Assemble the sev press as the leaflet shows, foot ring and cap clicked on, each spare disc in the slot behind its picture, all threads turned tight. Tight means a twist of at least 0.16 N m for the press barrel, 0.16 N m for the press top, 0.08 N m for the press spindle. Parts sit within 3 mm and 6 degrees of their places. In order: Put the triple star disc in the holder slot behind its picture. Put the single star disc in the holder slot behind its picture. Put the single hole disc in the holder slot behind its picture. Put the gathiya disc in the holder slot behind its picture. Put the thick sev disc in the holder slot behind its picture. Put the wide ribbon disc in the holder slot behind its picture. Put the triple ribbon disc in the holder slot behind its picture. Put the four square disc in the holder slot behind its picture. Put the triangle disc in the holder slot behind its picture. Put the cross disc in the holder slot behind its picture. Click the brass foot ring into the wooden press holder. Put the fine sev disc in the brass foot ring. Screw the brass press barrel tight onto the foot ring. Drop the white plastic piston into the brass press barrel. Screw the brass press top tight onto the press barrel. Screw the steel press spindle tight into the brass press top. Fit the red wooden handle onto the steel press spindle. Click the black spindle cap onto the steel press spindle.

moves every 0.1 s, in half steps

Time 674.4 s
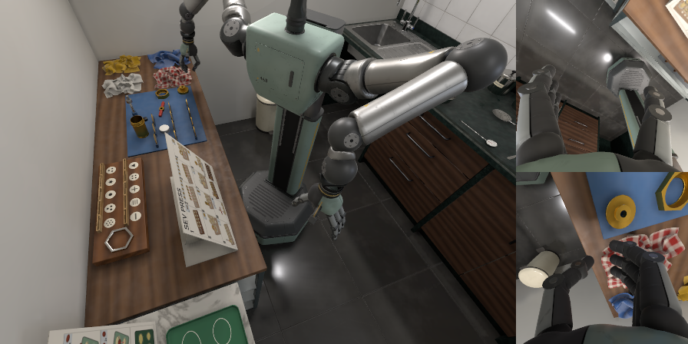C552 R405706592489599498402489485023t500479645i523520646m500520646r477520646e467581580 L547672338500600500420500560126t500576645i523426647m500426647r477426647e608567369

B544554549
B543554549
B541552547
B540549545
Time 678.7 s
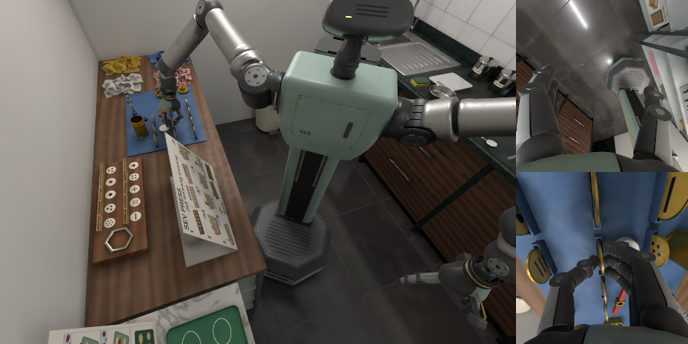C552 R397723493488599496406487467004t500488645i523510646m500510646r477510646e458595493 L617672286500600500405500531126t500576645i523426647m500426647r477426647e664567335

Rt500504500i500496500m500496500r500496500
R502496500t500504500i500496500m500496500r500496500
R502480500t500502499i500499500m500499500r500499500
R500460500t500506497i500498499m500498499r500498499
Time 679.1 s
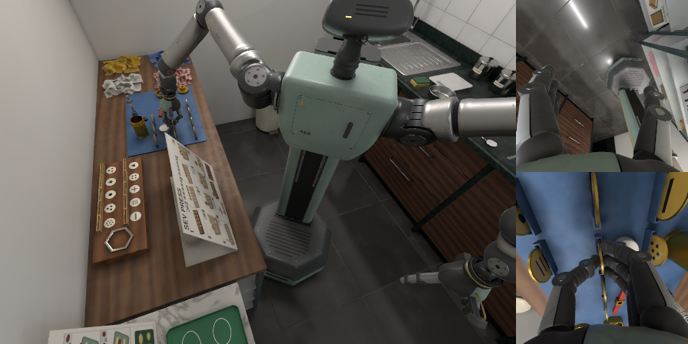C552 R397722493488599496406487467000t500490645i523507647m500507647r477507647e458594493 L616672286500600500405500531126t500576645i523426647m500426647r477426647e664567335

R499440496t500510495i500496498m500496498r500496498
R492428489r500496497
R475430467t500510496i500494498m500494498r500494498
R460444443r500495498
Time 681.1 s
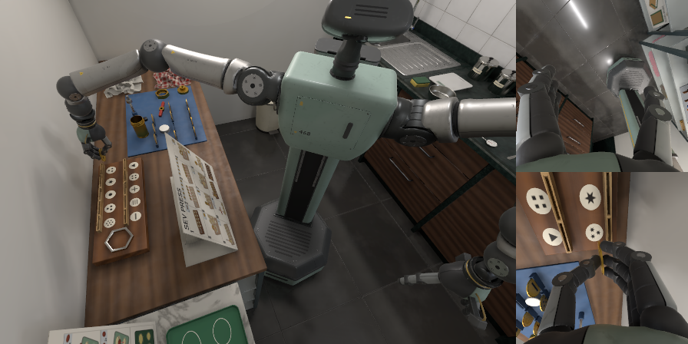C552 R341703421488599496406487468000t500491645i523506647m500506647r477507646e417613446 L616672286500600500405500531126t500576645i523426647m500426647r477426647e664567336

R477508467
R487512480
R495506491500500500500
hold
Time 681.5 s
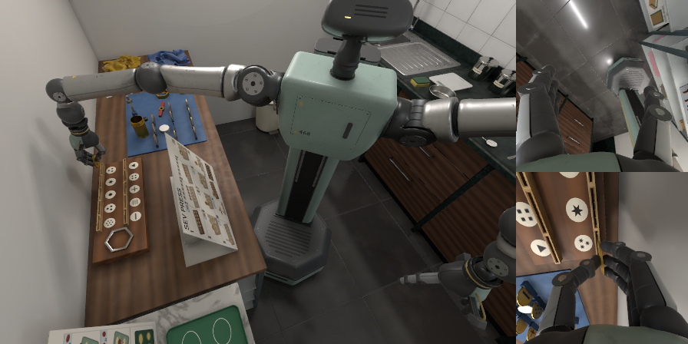C552 R337706416488599496406487468000t500491645i523506647m500506647r477507646e415624435 L616672286500600500405500531126t500576645i523426647m500426647r477426647e664567336

hold
hold
hold
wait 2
R504506501498502502500
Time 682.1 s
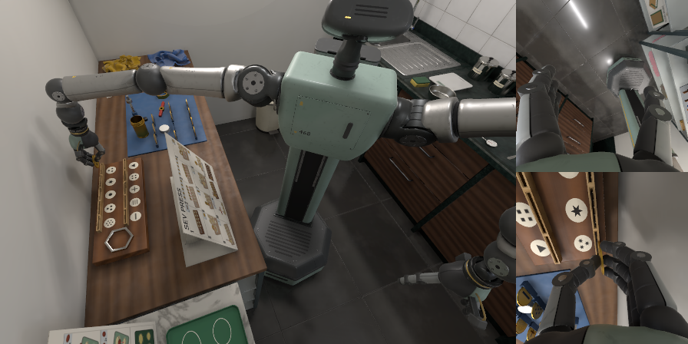C552 R336706416488599496406487468000t500491645i523506647m500506647r477507646e415624435 L616672286500600500405500531126t500576645i523426647m500426647r477426647e664567336

R506516499498504502500
R506520501
R504520499
R504520501
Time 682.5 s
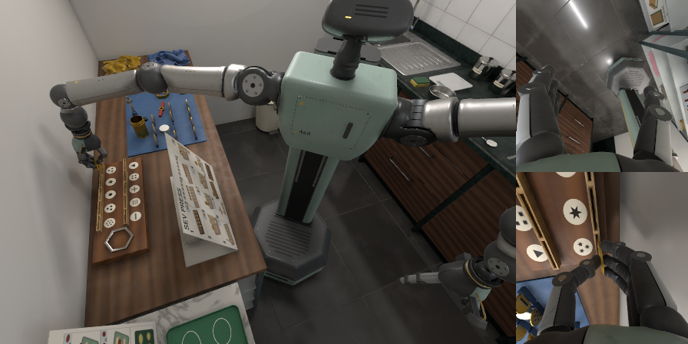C552 R337710415487599496406486470000t500491645i523506647m500506647r477507646e415625437 L616672286500600500405500531126t500576645i523426647m500426647r477426647e664567336

R504518501
R504518501
R504516501
R502510502
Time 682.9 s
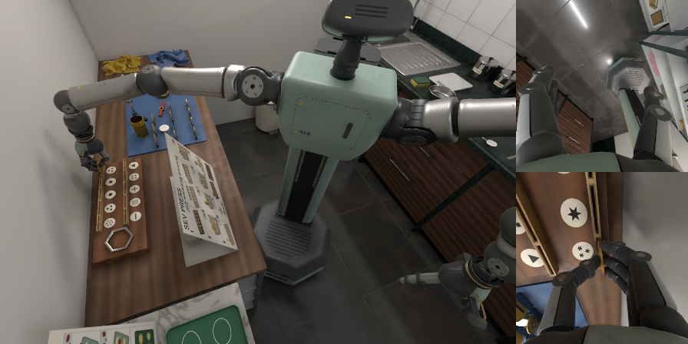C552 R337715415487599496406486470000t500491645i523506647m500506647r477507646e415627436 L616672286500600500405500531126t500576645i523426647m500426647r477426647e664567336

hold
hold
Rt500507497i500496498m500496498r500497499
R504498501500498500500t500503499i500499499m500499499r500499499
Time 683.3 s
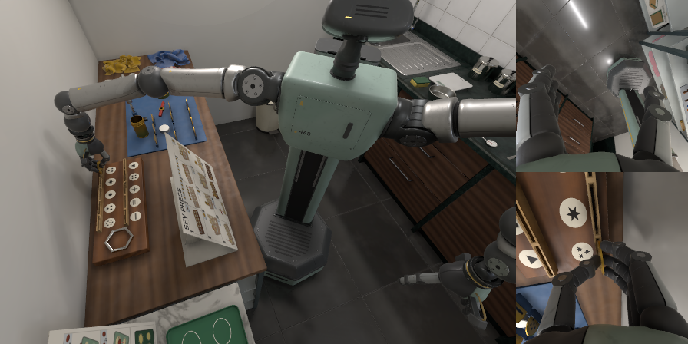C552 R337715415487599496406486470000t500491645i523506647m500507647r477507647e415627436 L616672286500600500405500531126t500576645i523426647m500426647r477426647e664567336

R504498501500496500500t500499500i500501500m500501500r500501500
R502496502500496500500
R502496502500496502500t500499500i500501500m500501500r500501500
R504494501500496502500t500499500m500501500r500501500
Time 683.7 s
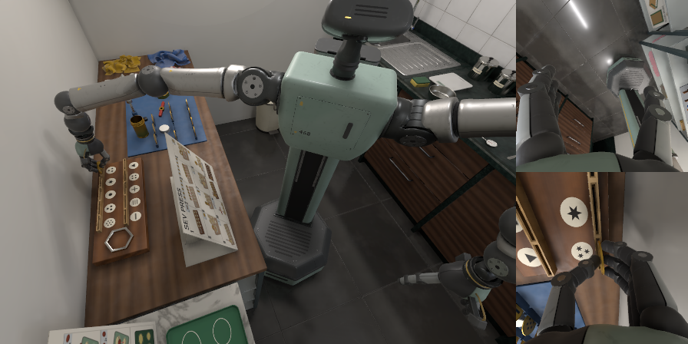C552 R337715415487599496407486466001t500489645i523508647m500508647r477508647e415627436 L616672286500600500405500531126t500576645i523426647m500426647r477426647e664567336

R504474501t500497500i500503500m500503500r500503500
R505452503t500493500i500507500m500507500r500507500
R508432517t500490500i500510500m500510500r500510500
R515426532i500509500m500509500r500509500
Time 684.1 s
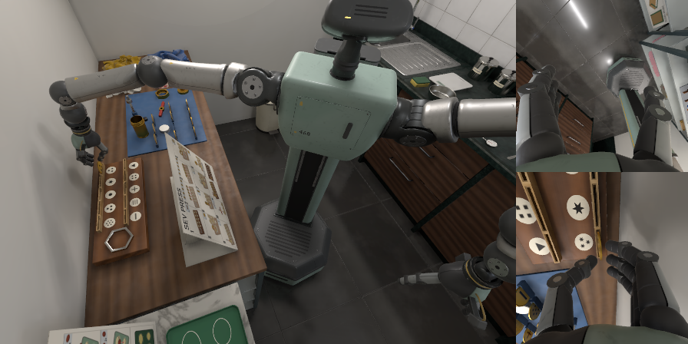C552 R337706417486599496407486466013t500484645i523514647m500514647r477514646e416621440 L616672286500600500405500531126t500576645i523426647m500426647r477426647e664567336

R523442559e519418560
R532464584e531416572
R538484598
R538496598
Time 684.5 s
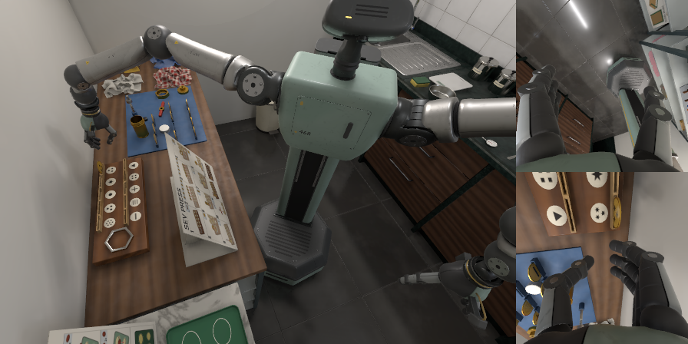C552 R344698436487599496407486466023t500479645i523520647m500520647r477520647e422604455 L617672287500600500405500531126t500576645i523426647m500426647r477426647e664567336

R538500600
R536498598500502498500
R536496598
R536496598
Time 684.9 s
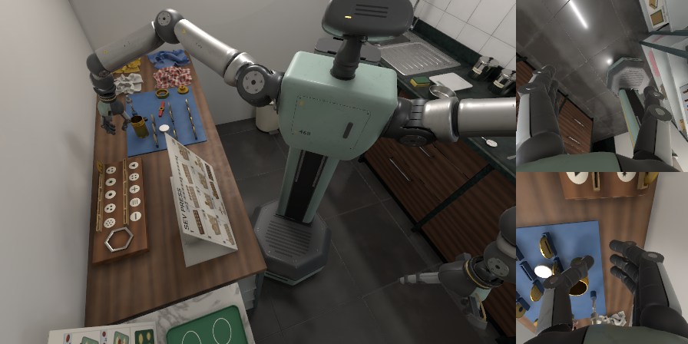C552 R352698457487599496407487467024t500479645i523520647m500520647r477520647e430596467 L616672286500600500405500531126t500576645i523426647m500426647r477426647e664567336

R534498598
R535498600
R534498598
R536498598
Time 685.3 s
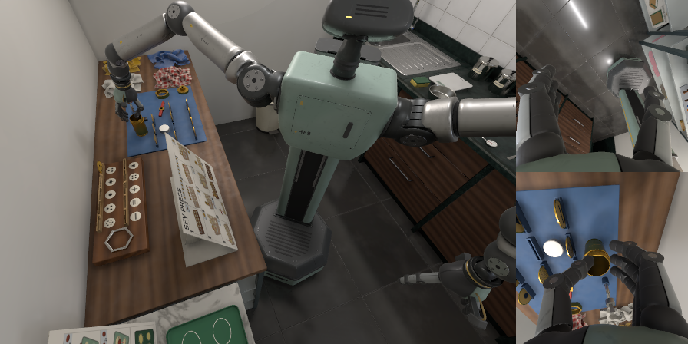C552 R359698479488599496407487467024t500479645i523520647m500520647r477520647e437593475 L616672286500600500405500531126t500576645i523426647m500426647r477426647e664567336

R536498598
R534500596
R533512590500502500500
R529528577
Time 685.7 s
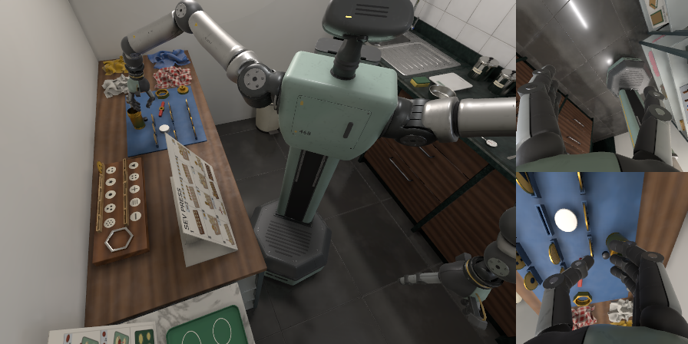C552 R366701499488599495406487467024t500479645i523520647m500520647r477520647e443594481 L616672286500600500405500531126t500576645i523426647m500426647r477426647e664567335

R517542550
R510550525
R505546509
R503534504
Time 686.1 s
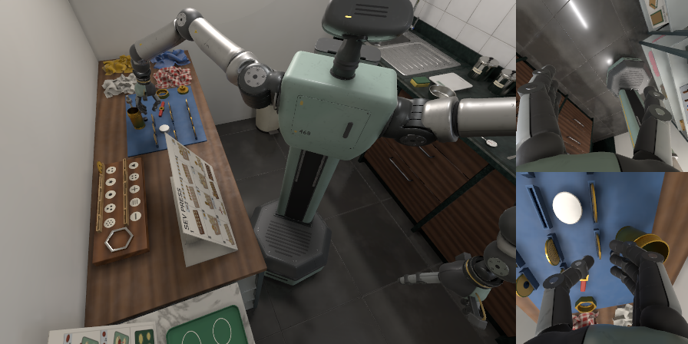C552 R368711504488599495406487467024t500479645i523520647m500520647r477520647e442601483 L616672286500600500405500531126t500576645i523426647m500426647r477426647e664567335

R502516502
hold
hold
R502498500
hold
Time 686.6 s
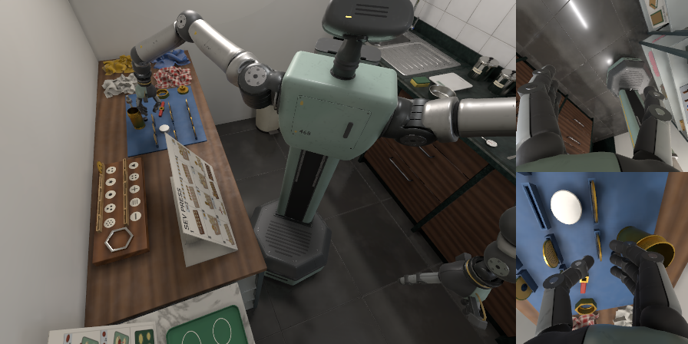C552 R368712504488599496406487467024t500479645i523520647m500520647r477520647e442603483 L616672286500600500405500531126t500576645i523426647m500426647r477426647e664567335

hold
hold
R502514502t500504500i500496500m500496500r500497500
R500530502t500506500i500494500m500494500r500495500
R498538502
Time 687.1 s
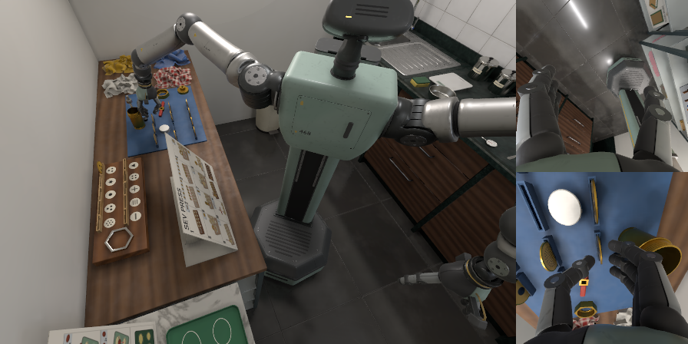C552 R368716504488599496406487467018t500481645i523517647m500517647r477518647e441605483 L617672286500600500405500531126t500576645i523426647m500426647r477426647e664567335

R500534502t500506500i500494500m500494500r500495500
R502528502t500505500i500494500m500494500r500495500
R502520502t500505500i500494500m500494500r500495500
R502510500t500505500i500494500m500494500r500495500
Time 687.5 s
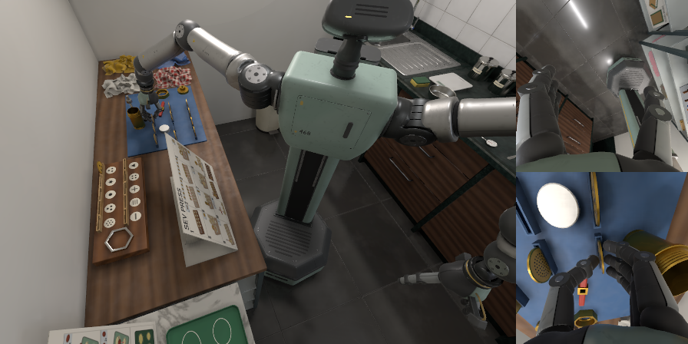C552 R368723504488599496406487467005t500487645i523510647m500510647r477512647e439610482 L616672286500600500405500531126t500576645i523426647m500426647r477426647e664567335

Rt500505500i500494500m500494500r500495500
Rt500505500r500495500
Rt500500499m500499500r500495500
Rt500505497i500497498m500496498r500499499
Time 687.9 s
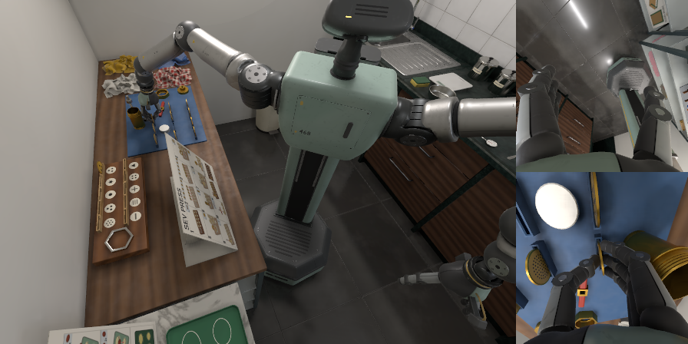C552 R368723504488599496406487467000t500489646i523506648m500507648r477507647e439610482 L616672286500600500405500531126t500576645i523426647m500426647r477426647e664567335

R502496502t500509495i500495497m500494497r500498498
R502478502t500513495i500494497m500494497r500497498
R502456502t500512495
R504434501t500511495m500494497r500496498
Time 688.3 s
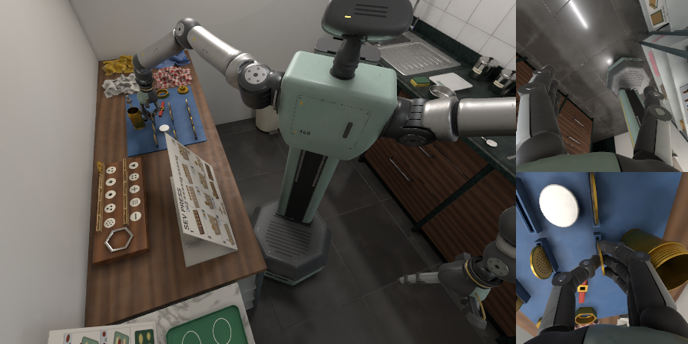C552 R367719504488599496406487467000t500491645i523505647m500506647r477508646e440607483 L616672287500600500405500531126t500576645i523426647m500426647r477426647e664567335

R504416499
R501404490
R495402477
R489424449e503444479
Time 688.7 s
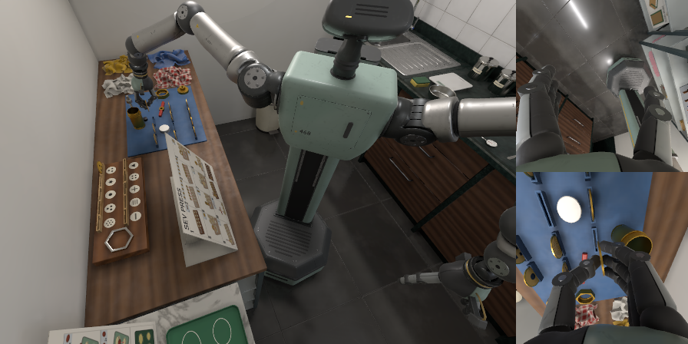C552 R367699502487599496406487467000t500491645i523505647m500506647r477508646e444594483 L617672287500600500405500531126t500576645i523426647m500426647r477426647e664567335

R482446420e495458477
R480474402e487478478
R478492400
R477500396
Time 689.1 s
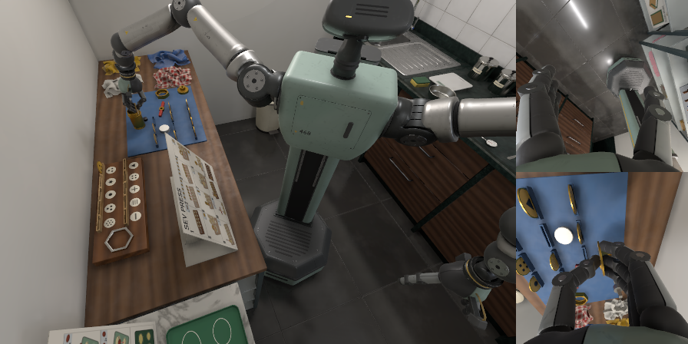C552 R362692482488599496406487468000t500491645i523505647m500506647r477508646e441588477 L616672286500600500405500531126t500576645i523426647m500426647r477426647e664567335

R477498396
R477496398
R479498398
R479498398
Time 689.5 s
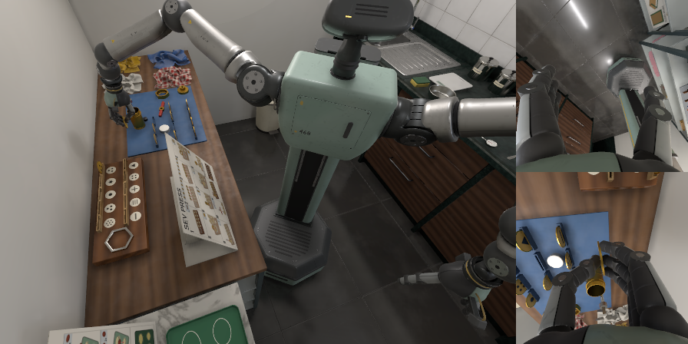C552 R357692461488599496406487468000t500491645i523505647m500506647r477508646e435590471 L616672286500600500405500531126t500576645i523426647m500426647r477426647e664567335

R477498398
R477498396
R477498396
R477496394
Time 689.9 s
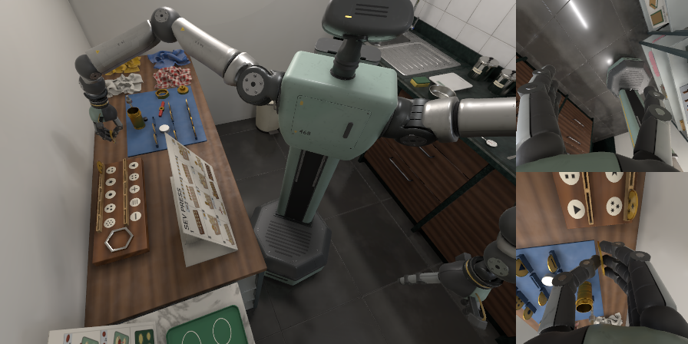C552 R352692438488599496406487468000t500491645i523505647m500506647r477508646e427594461 L616672286500600500405500531126t500576645i523426647m500426647r477426647e664567336

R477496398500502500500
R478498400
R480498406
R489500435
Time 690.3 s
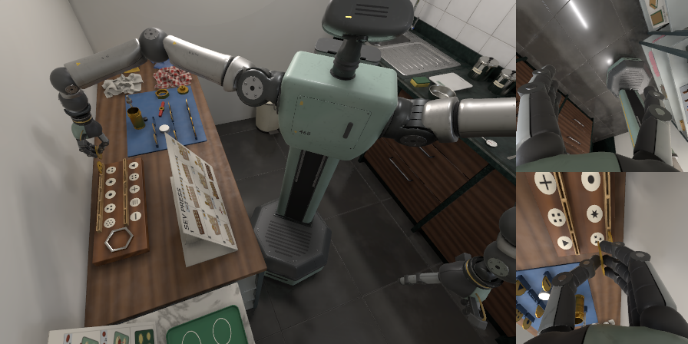C552 R345692413488599496406487468000t500491645i523505647m500506647r477508646e419605448 L616672286500600500405500531126t500576645i523426647m500426647r477426647e664567336

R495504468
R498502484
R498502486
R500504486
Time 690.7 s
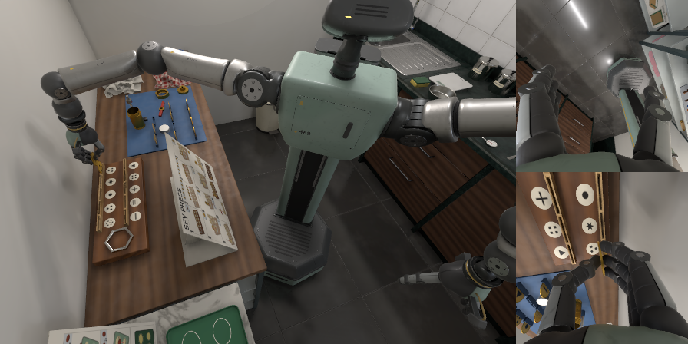C552 R344694407488599496406487469000t500491645i523505647m500506647r477508646e417612444 L616672287500600500405500531126t500576645i523426647m500426647r477426647e664567336

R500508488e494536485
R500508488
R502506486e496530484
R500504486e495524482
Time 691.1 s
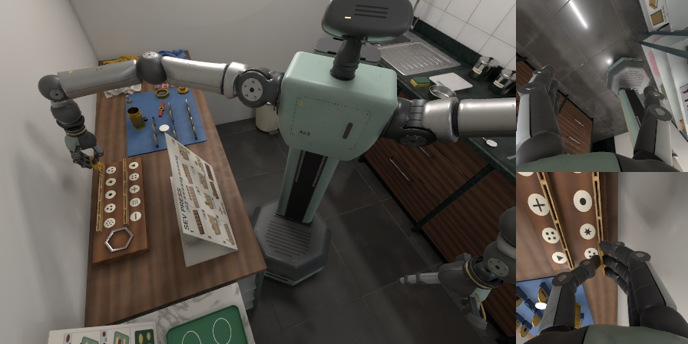C552 R343696404488599496406487469000t500491645i523505647m500506647r477508646e416619441 L616672286500600500405500531126t500576645i523426647m500426647r477426647e664567336

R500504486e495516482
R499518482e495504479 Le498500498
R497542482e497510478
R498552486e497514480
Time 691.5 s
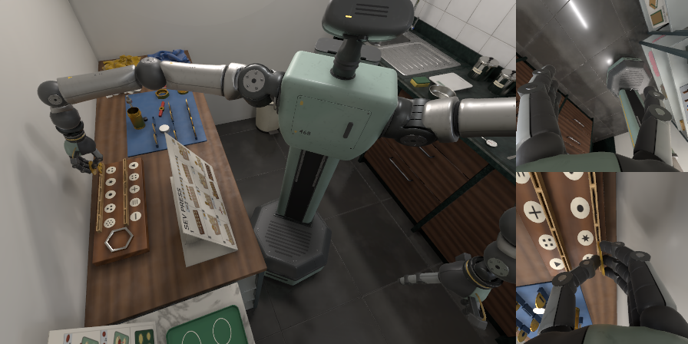C552 R343699401488599496406487468000t500491645i523505647m500506647r477508646e415621437 L616672286500600500405500531126t500576645i523426647m500426647r477426647e664567336

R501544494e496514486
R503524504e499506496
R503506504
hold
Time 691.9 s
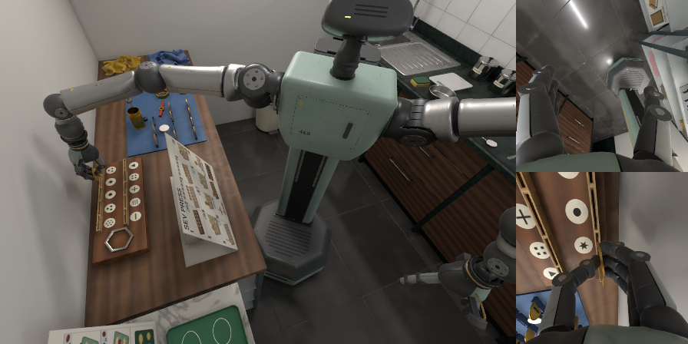C552 R342707400488599496406487468000t500491645i523505647m500506647r477508646e415623435 L616672286500600500405500531126t500576645i523426647m500426647r477426647e664567336

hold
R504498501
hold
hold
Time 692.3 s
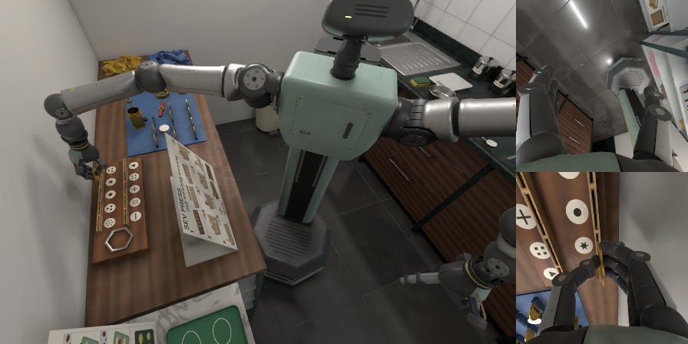C552 R342708400487599496406487468000t500491645i523505647m500506647r477508646e415623435 L616672286500600500405500531126t500576645i523426647m500426647r477426647e664567336

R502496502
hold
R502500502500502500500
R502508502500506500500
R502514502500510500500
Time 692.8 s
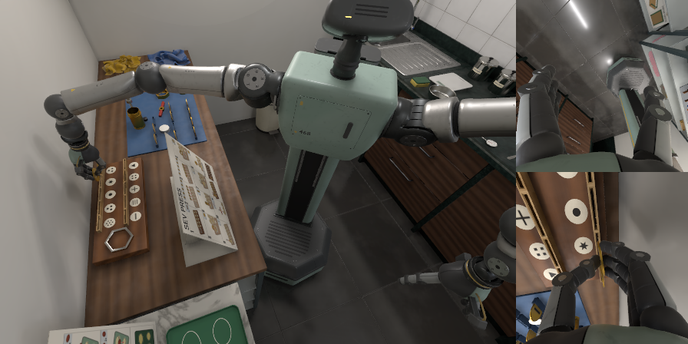C552 R342708400487599496405487470000t500491645i523505647m500506647r477508646e415623435 L616672286500600500405500531126t500576645i523426647m500426647r477426647e664567336

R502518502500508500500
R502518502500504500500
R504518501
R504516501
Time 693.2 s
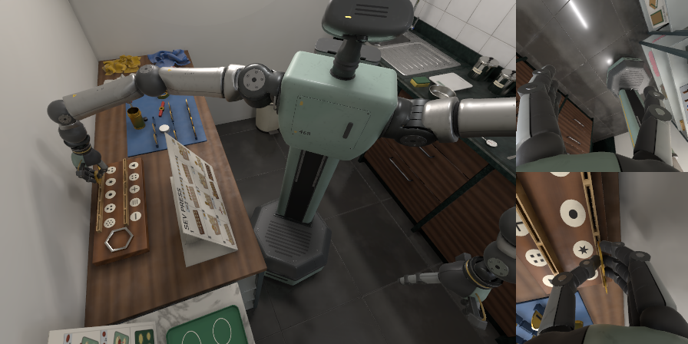C552 R342713400488599497404487474000t500491645i523505647m500506647r477508646e415625434 L616672286500600500405500531126t500576645i523426647m500426647r477426647e664567336

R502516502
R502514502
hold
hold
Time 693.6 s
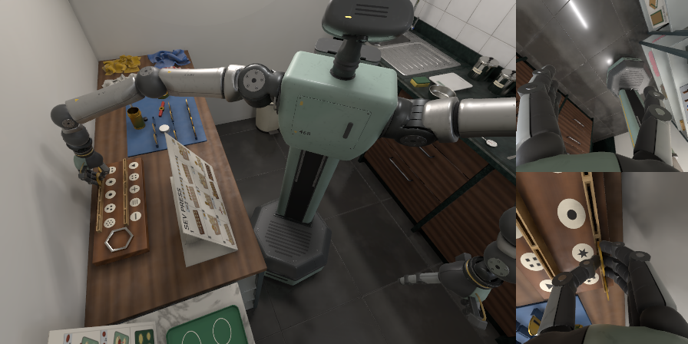C552 R342716400488599497404487474000t500491645i523505647m500506647r477508646e415626433 L616672286500600500405500531126t500576645i523426647m500426647r477426647e664567336

R502500502
hold
Rt500506498i500497499m500495498r500497499
R502500502500498500500t500501500i500499500m500499500r500499500
R502498502500496500500t500499500i500501500m500501500r500501500
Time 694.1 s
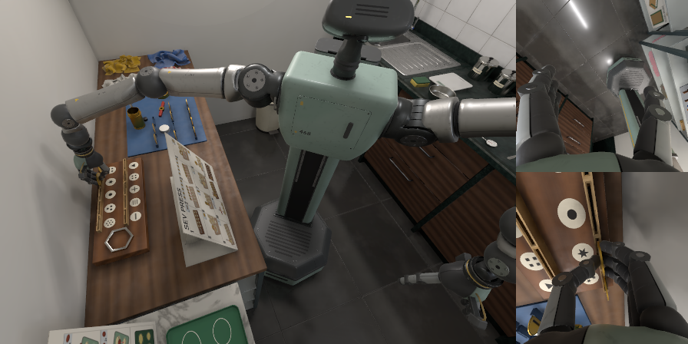C552 R342716400488599497404487473000t500490645i523506647m500507647r477508646e415626433 L616672286500600500405500531126t500576645i523426647m500426647r477426647e664567336

hold
R502500502500496500500t500499500i500501500m500501500r500501500
R502498502500496500500i500501500m500501500r500502500
R504490501t500496500i500504500m500504500r500504500
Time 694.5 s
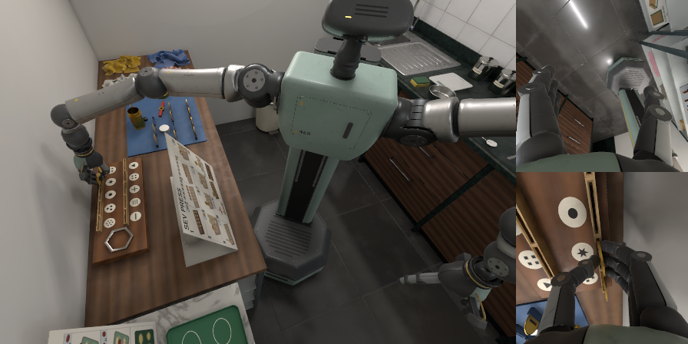C552 R342716400488599497405487471002t500489645i523507647m500508647r477510646e415626433 L616672286500600500405500531126t500576645i523426647m500426647r477426647e664567336

R504468501500498500500t500492500i500509500m500508500r500507500
R505448509t500489499i500512499m500511499r500510500
R516436530t500492500i500510500
R528440557i500506500r500504500
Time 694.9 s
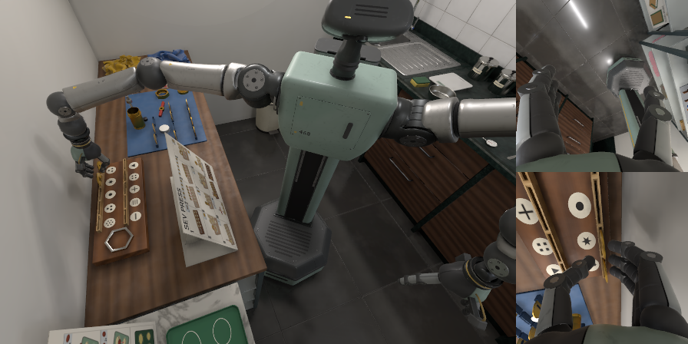C552 R344706404488599497405487470021t500479645i523519647m500518646r477519646e415621439 L616672286500600500405500531126t500576645i523426647m500426647r477426647e664567336

R538462579e523442588
R544484593500498500500e533444588
R546494596
R548498598
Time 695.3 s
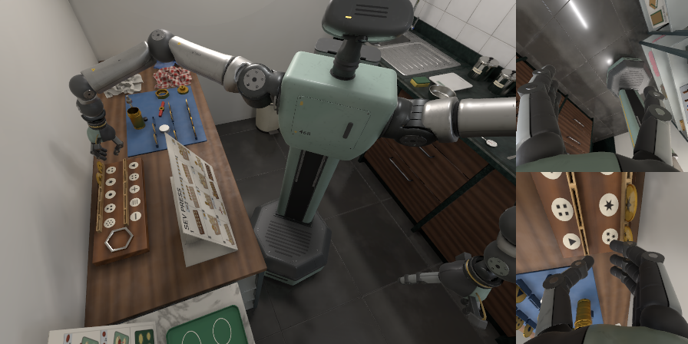C552 R353702424488599497406487469024t500479645i523520647m500520646r477520646e422608458 L616672287500600500405500531126t500576645i523426647m500426647r477426647e664567336

R548498598
R548498596
R548498598
R546498598
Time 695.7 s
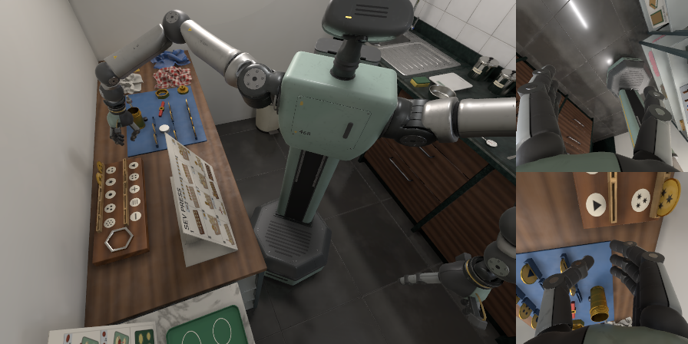C552 R364703446488599497406487470024t500479645i523520647m500520646r477520646e433599473 L616672286500600500405500531126t500576645i523426647m500426647r477426647e664567336

R544498597
R546498598500498500500
R546498596
R547496600e555488545
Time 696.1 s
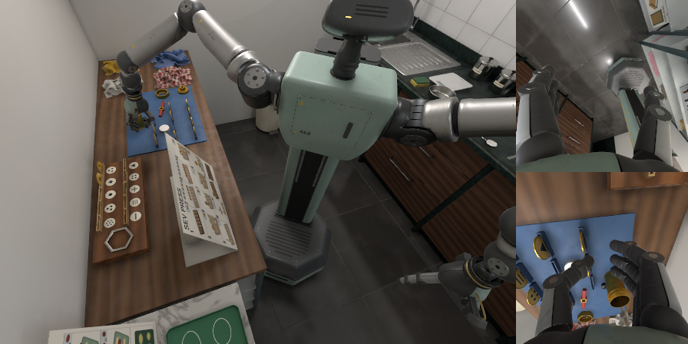C552 R373703467488599496406487469024t500479645i523520647m500520646r477520646e445594483 L616672286500600500405500531126t500576645i523426647m500426647r477426647e664567336

R546498598
R548498598
R546498598
R546498596
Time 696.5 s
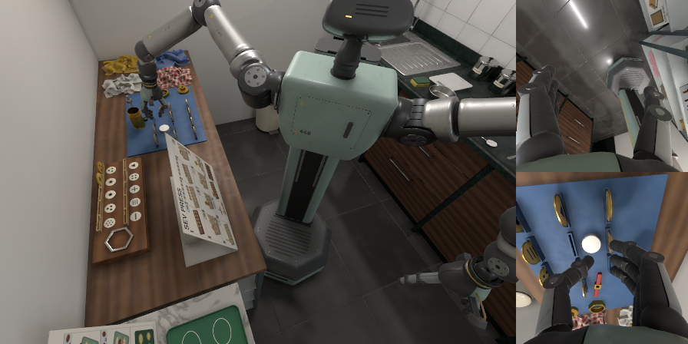C552 R382703486488599496406487469024t500479645i523520647m500520646r477520646e456592491 L616672286500600500405500531126t500576645i523426647m500426647r477426647e664567335

R546498596
R544498597500498502500
R544500597
R544500597
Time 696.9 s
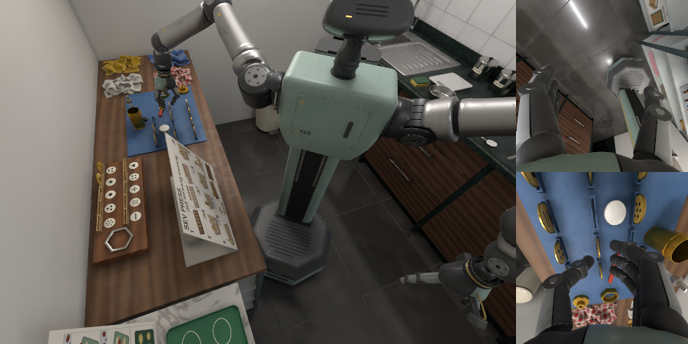C552 R393703510487599496406487468024t500479645i523520647m500520646r477520646e465591496 L617672287500600500405500531126t500576645i523426647m500426647r477426647e664567335

R546498596
R546500596
R544504593
R538512579
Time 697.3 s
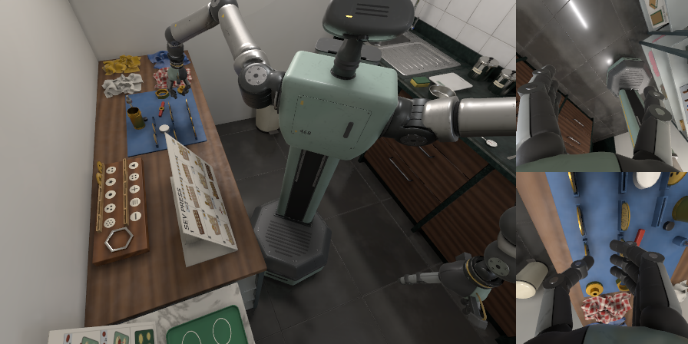C552 R403704530487599496406487468024t500479645i523520647m500520646r477520646e470593499 L617672287500600500405500531126t500576645i523426647m500426647r477426647e664567335

R529524561500500500500
R520534544
R509536521
R503532506
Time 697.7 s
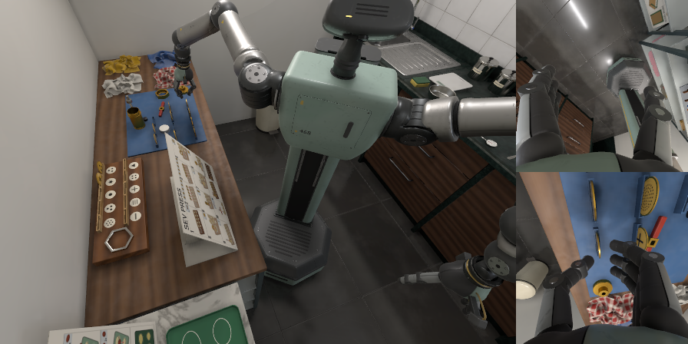C552 R407710538487599496406487468024t500479645i523520647m500520646r477520646e470599500 L617672287500600500405500531126t500576645i523426647m500426647r477426647e664567335

R502518500
hold
hold
hold
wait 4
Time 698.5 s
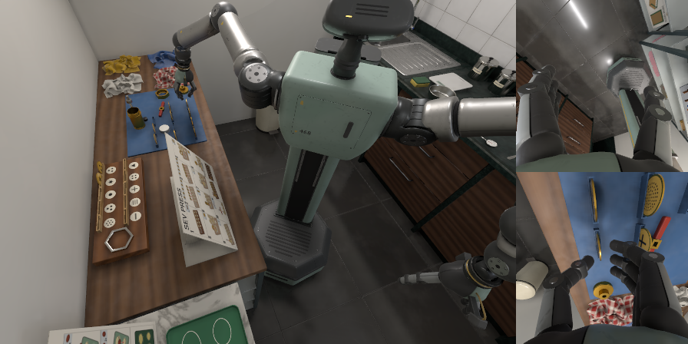C552 R407712538488599496406487468024t500479645i523520647m500520646r477520646e469601501 L617672287500600500405500531126t500576645i523426647m500426647r477426647e664567335

hold
R500498498
hold
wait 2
R502514500t500503500i500497500m500499500r500498500
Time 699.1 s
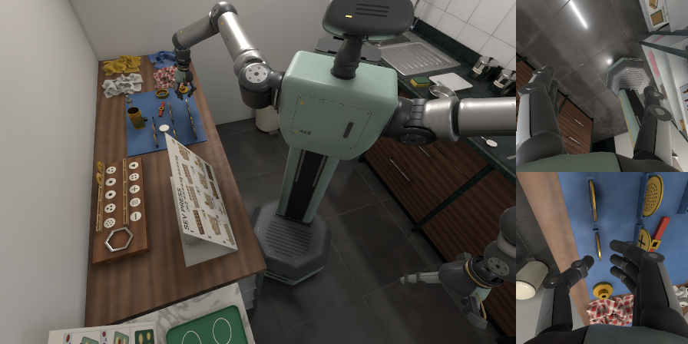C552 R406712538488599496406487468024t500479645i523520647m500520646r477520646e469601501 L617672287500600500405500531126t500576645i523426647m500426647r477426647e664567335

R502530498t500505500i500495500m500496500r500495500
R500538498t500505500i500495500
R500534500t500505500i500495500m500496500r500495500
R500528500t500505500i500495500m500496500r500495500
